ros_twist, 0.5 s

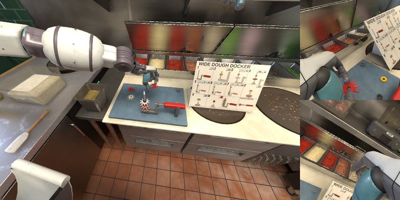R 683 -125 1461, 0 0 -100, 100 0 0, 119, tips 21 -14 152, 30 130 154, 6 130 155. L 653 125 1069, -6 -30 -95, -96 29 -3, 11, tips 24 -35 133, 26 -80 135, 9 -54 83. Base. Head 14 48. Camera 157 20 1501, 65 17 -74, 25 -97 0

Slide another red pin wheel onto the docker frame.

right_twist: {linear: {x: 0.000, y: 0.000, z: 0.000}, angular: {x: 0.00, y: 0.00, z: 0.00}}
right_gripper: {position: 0.119}
right_thumb: {thumb_x: 0.000, thumb_y: 0.000, thumb_z: 0.000}
right_index: {index_x: 0.000, index_y: 0.000, index_z: 0.000}
right_middle: {middle_x: 0.000, middle_y: 0.000, middle_z: 0.000}
left_twist: {linear: {x: -0.160, y: 0.053, z: 0.084}, angular: {x: -0.01, y: 0.00, z: 0.07}}
left_gripper: {position: 0.000}
left_thumb: {thumb_x: 0.000, thumb_y: 0.000, thumb_z: 0.000}
left_index: {index_x: 0.000, index_y: 0.000, index_z: 0.000}
left_middle: {middle_x: 0.000, middle_y: -0.002, middle_z: -0.008}
cmd_vel: {linear: {x: 0.000, y: 0.000}, angular: {z: 0.000}}
head: {pan: 0.00, tilt: 0.00}
